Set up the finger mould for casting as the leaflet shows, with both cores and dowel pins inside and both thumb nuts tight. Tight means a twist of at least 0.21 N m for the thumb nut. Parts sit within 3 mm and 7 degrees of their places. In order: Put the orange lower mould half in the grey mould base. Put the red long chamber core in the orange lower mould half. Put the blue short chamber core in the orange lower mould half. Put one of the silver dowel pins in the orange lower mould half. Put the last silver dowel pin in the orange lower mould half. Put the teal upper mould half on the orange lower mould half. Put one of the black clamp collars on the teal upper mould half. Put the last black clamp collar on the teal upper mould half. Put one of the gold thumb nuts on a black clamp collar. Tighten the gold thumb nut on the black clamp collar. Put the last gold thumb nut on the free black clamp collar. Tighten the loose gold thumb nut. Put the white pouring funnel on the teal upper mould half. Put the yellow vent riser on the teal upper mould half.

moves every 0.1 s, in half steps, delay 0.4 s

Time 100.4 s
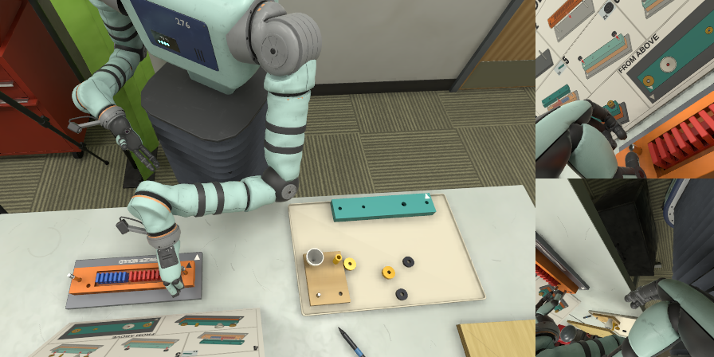C560 R426665363556475421542591501081t513490603i518589604m503590605e396672469 L453683296503600493468508595011t515477590i515445592m505464562e509666347

L589446494503522499500
L596458492503524499500
L600470492503526499500e607476496
L602478492504528501500e627464505
L604486493504528501500e623462525
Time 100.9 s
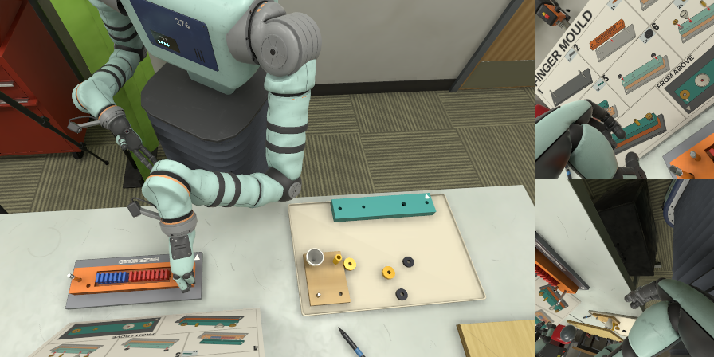C560 R426665363556475421542591501081t513490603i518589604m503590605e396672469 L467664294502600494481507598011t515477590i514443592m505464562e517666348

L604494493504530499500e607466545
L602500492503530499500e584476556
L600508492503528499500e564486562
L597522493503526499500e544496563
L596534492503522499500e530502561
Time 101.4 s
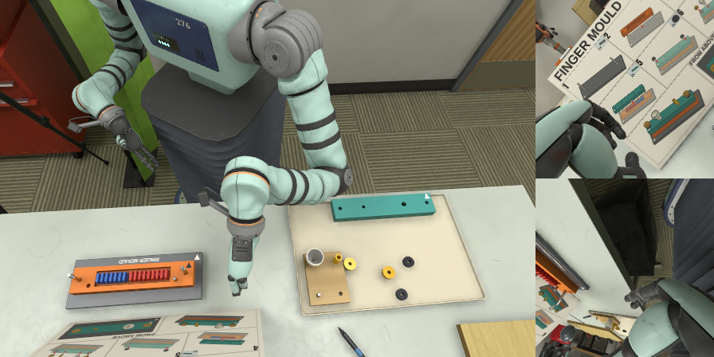C560 R426665363556475421542591501081t513490603i518589604m503590605e396672469 L495658292500600496508504600011t515477590i514443592m505464562e549658353

L587544494501520498500e516508554
L573552495501516498500e502514545
L555558500501512498500
L534556501501510498500
L518548502501508498500
